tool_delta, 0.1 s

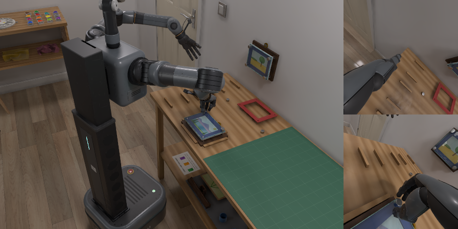R 192 1009 1338, 1 100 0, 56 0 83, 26, tips 17 25 123, 25 68 125, 6 68 124, -13 40 67. L 157 839 1674, 56 50 -67, -22 -68 -69, 27, tips 58 -103 74, 33 -140 101, 6 -153 101, -22 -144 97. Base. Camera 1867, 0 61 79, 100 0 0

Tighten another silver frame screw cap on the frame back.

R500501500500501500500t500500500i500500500m500500500r500500500 L500500500500500500499t500500500i501497496m500501501r500500500
